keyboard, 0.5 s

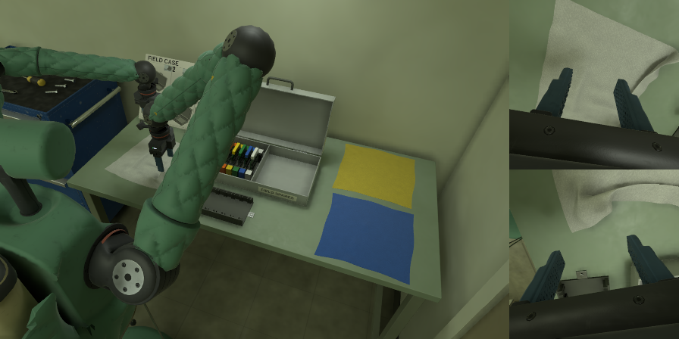R -303 871 973, 0 100 1, 23 0 97, 75. L -391 844 1200, 1 100 0, 93 -1 -36, 50. Base. Camera 1835, 2 68 73, 100 -3 0

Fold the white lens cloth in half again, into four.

R> d3 r2 w7 e1 L> a29 r1 s5 e21
